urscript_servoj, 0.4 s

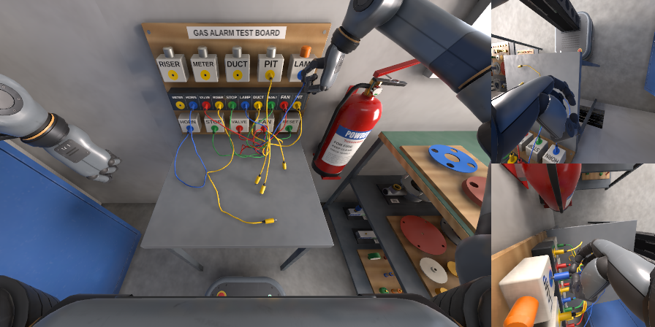R joints 83 66 -61 69 -74 88 -20, 665 -184 1049, 56 63 -53, -44 -32 -84, 0, tips 14 40 108, 24 53 110, 6 44 69, -13 41 62. L joints 82 127 -82 125 -66 69 56, 407 372 955, 62 30 -73, 44 63 64, 6, tips 18 -30 108, 25 -62 109, 6 -44 75, -13 -40 67. Torso joints 531. Base. Head 0 50. Camera 127 0 1282, 65 0 -76, 0 -100 0
servoj([1.4504, 1.1467, -1.0607, 1.2041, -1.2842, 1.5324, -0.3569]) # right
rq_move(255) # right
set_thumb([0.014, 0.040, 0.108]) # right
set_index([0.024, 0.053, 0.110]) # right
set_middle([0.006, 0.044, 0.069]) # right
set_ring([-0.013, 0.041, 0.062]) # right
servoj([1.4317, 2.2081, -1.4365, 2.1743, -1.1587, 1.2121, 0.9851]) # left
rq_move(238) # left
set_thumb([0.018, -0.030, 0.108]) # left
set_index([0.025, -0.062, 0.109]) # left
set_middle([0.006, -0.044, 0.075]) # left
set_ring([-0.013, -0.040, 0.067]) # left
set_torso([0.531])
set_base([0.000, 0.000, 0.0000])
set_head([-0.0013, 0.8685])

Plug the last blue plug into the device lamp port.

servoj([1.4509, 1.1590, -1.0568, 1.2138, -1.2923, 1.5242, -0.3659]) # right
set_thumb([0.018, 0.049, 0.103]) # right
set_index([0.023, 0.043, 0.104]) # right
set_middle([0.006, 0.045, 0.069]) # right
set_ring([-0.013, 0.041, 0.061]) # right
servoj([1.4314, 2.2064, -1.4363, 2.1739, -1.1595, 1.2120, 0.9863]) # left
rq_move(237) # left
set_middle([0.006, -0.044, 0.074]) # left
set_ring([-0.013, -0.040, 0.066]) # left
set_base([0.000, 0.000, -0.0003])
